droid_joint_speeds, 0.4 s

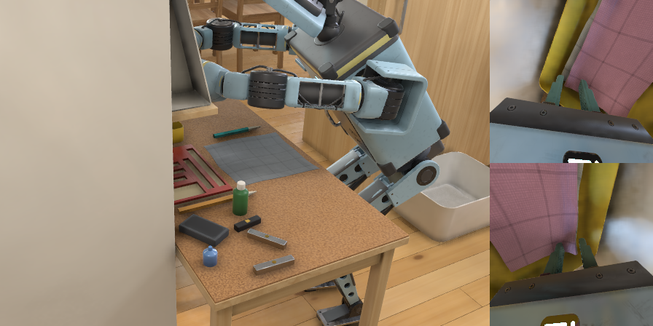R joints 128 23 -93 63 -115 63 -66, 785 -192 39, 59 -4 -81, 75 40 53, 30. L joints 136 4 -107 62 -106 62 -1, 737 12 39, 57 0 -82, -75 -40 -53, 30. Torso joints 252. Base. Camera 845 1503 796, -25 -83 -50, -96 26 4

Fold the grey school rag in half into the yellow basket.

[0.04, 0.05, 0.01, 0.09, 0.01, 0.06, 0.02, 0.73, 0.05, 0.02, 0.02, 0.07, 0.02, 0.05, 0.03, 0.72, 0.000, 0.000, 0.000, 0.000]
